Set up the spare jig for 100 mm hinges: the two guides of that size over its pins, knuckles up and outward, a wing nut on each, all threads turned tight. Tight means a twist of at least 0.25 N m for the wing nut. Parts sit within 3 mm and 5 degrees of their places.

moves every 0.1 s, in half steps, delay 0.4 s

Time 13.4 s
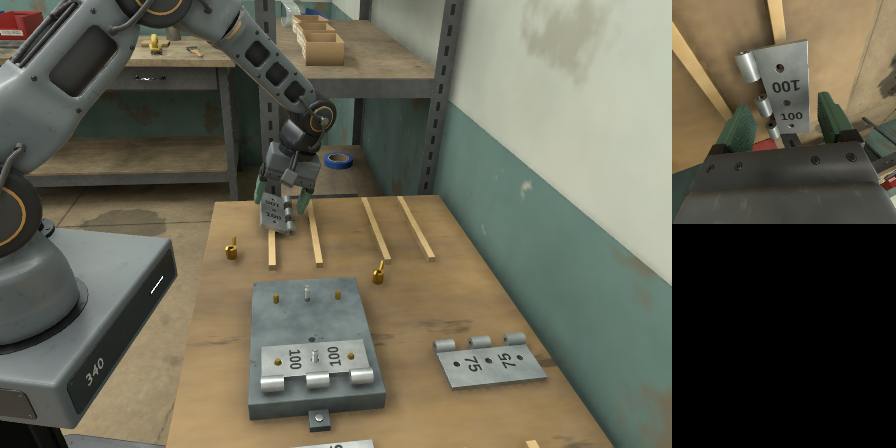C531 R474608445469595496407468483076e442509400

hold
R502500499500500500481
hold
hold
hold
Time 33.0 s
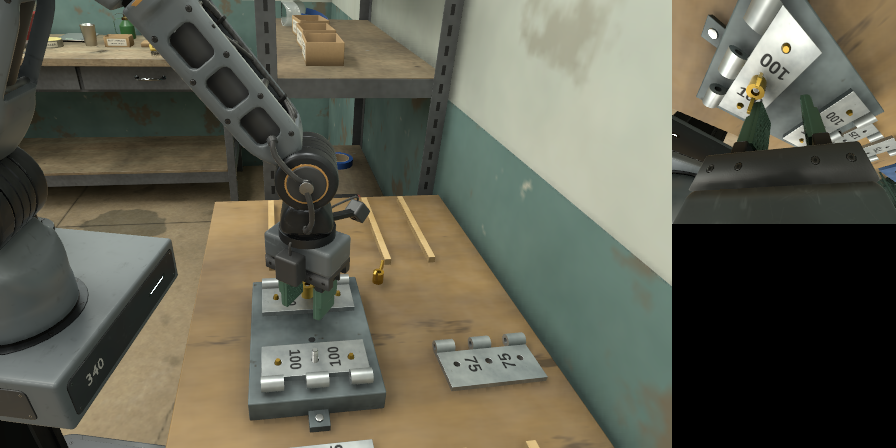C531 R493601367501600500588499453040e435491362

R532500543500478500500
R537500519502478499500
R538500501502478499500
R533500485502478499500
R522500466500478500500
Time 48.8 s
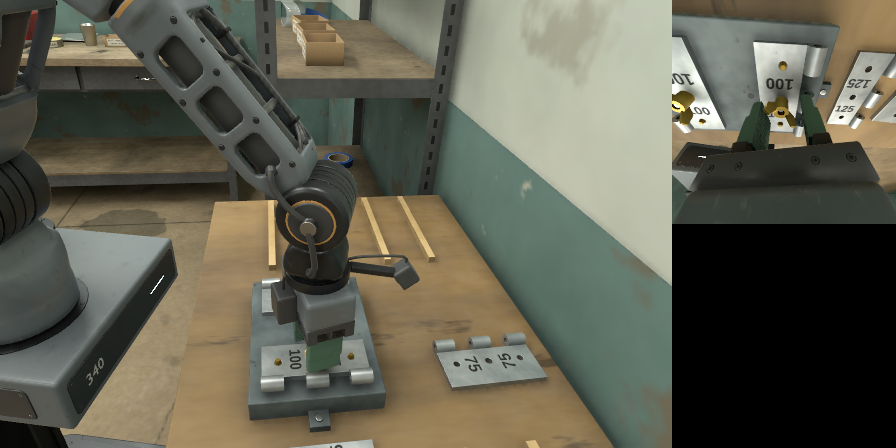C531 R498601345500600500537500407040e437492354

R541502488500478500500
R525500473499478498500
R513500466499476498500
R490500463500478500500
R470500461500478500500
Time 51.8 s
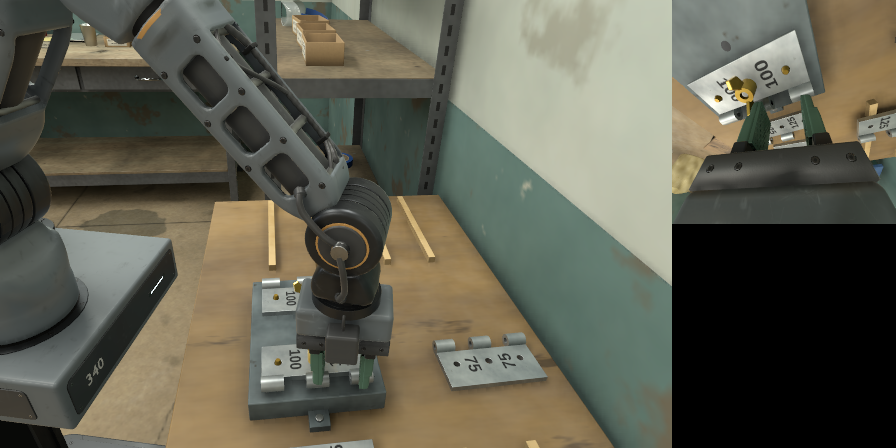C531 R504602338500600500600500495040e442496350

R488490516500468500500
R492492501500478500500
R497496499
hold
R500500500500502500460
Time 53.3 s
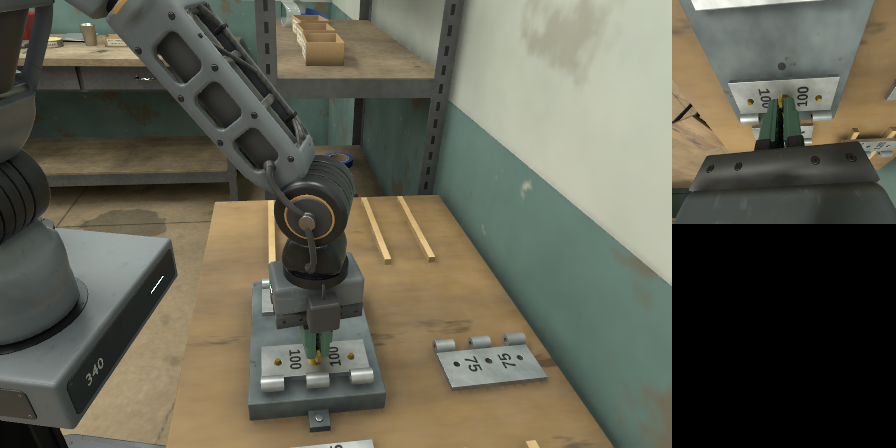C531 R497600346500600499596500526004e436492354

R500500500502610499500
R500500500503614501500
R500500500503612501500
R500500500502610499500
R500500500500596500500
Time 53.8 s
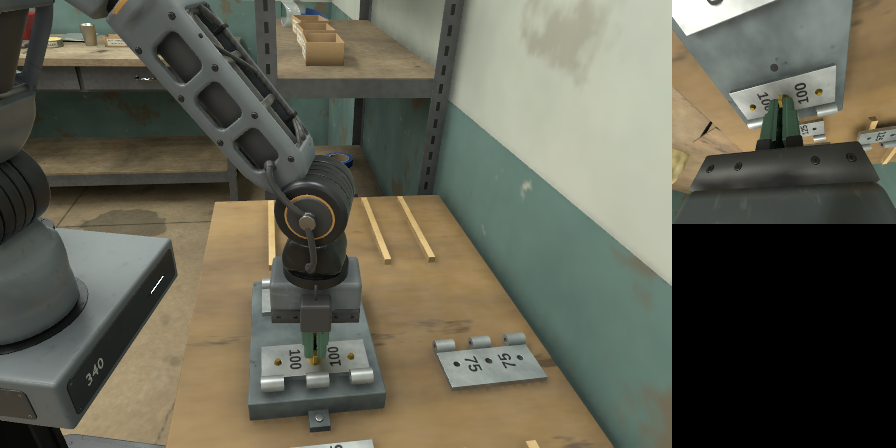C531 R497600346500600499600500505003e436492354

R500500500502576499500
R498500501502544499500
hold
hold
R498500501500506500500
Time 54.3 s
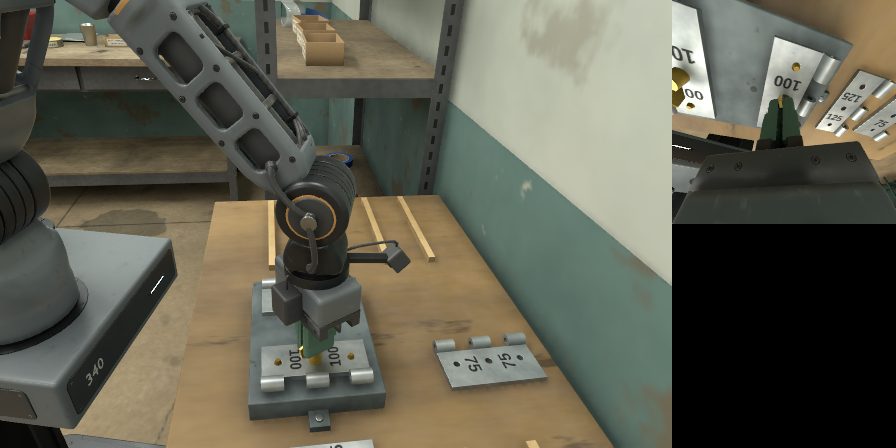C531 R497600346500600499558500419003e437492354

hold
hold
R498500501500506500512
hold
hold
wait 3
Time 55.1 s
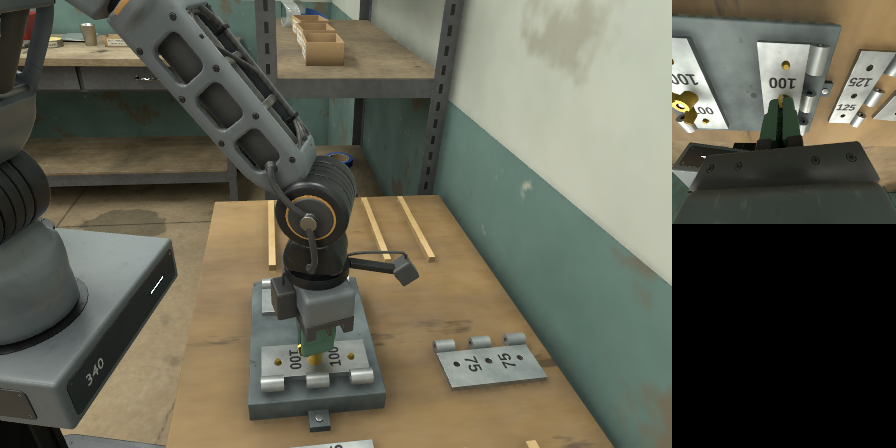C531 R498600346500600500536500407003e437492354

hold
hold
R500468500500500500540
R497436499500500500540
R488414497502500499540
R478412495500500500540
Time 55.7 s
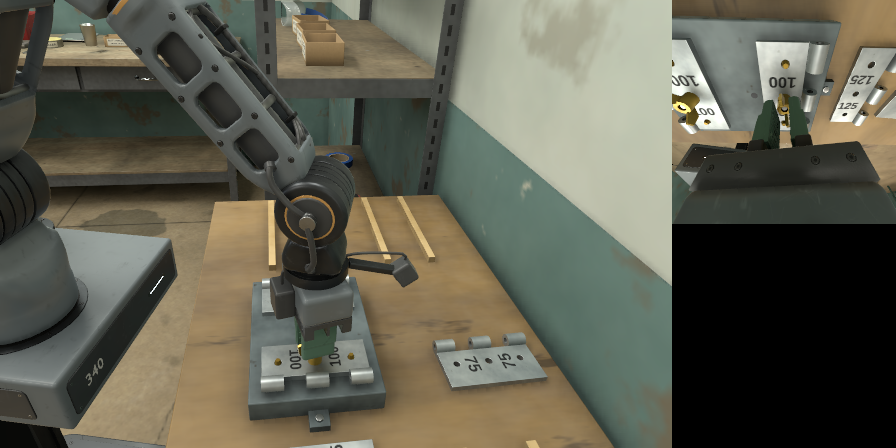C531 R497600346500600500534500406015e437492354

R473424492500498500540
R473444494500498500539
R485470496
R496490500
hold
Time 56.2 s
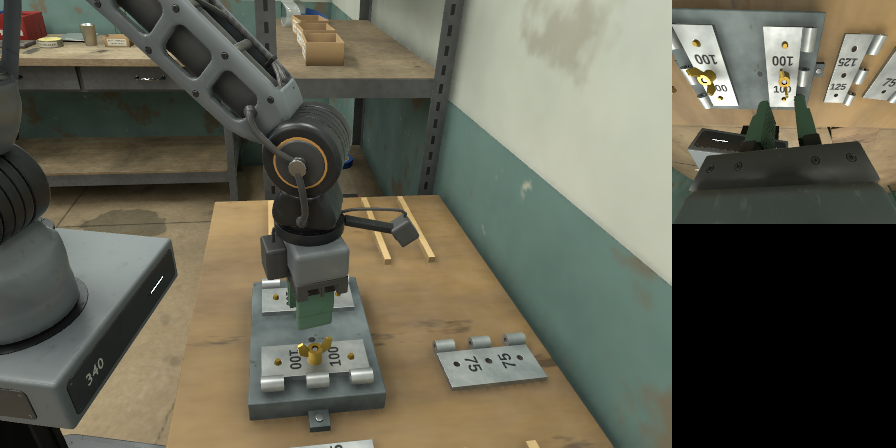C531 R495584346500600500534500406031e425487356

hold
hold
hold
hold
hold
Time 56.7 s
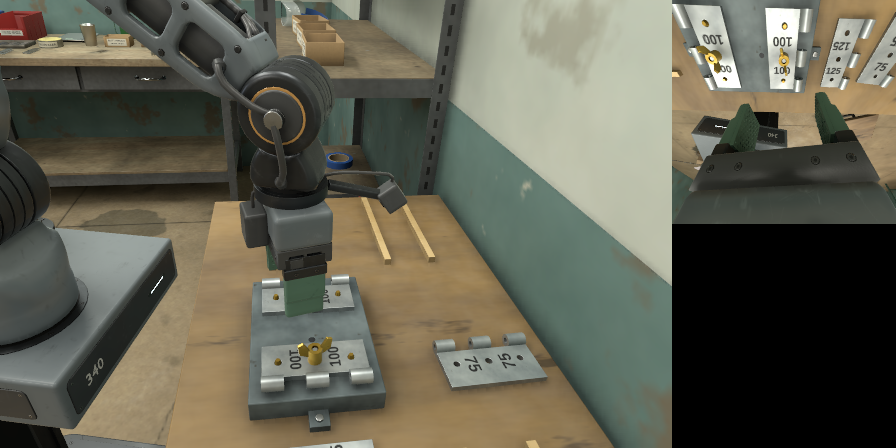C531 R491576345501600500535500406070e418485356

hold
hold
hold
hold
hold
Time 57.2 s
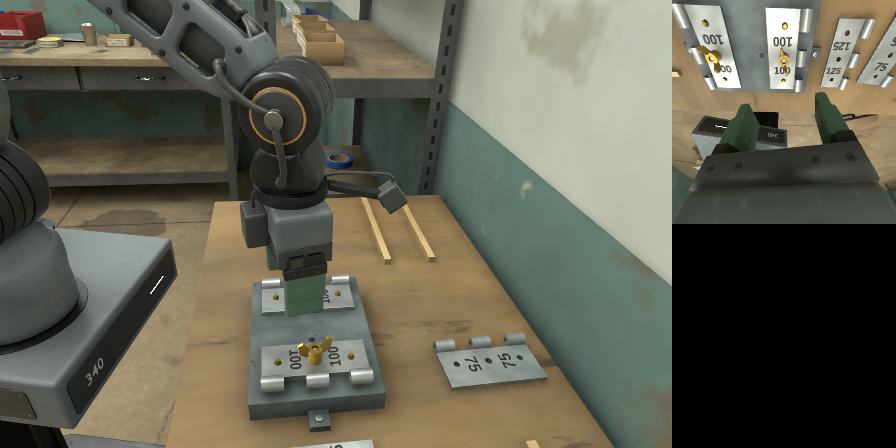C531 R491576345500600500535500406070e418485356

hold
hold
hold
hold
hold
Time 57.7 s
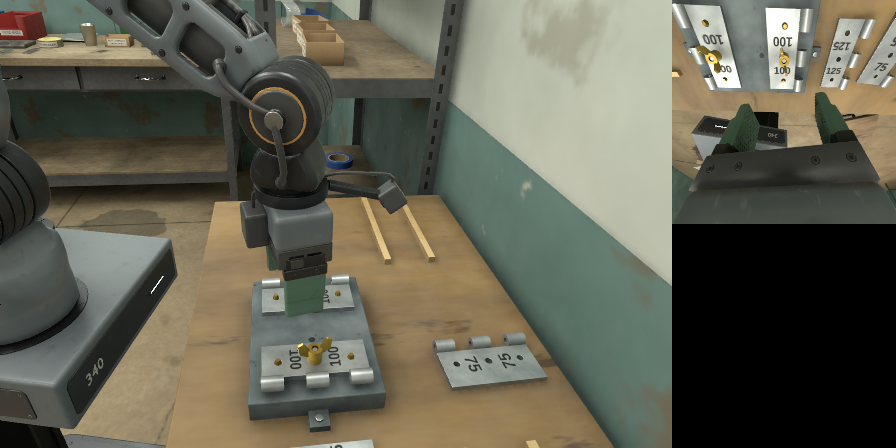C531 R491576345500600500535500406070e418485356

done
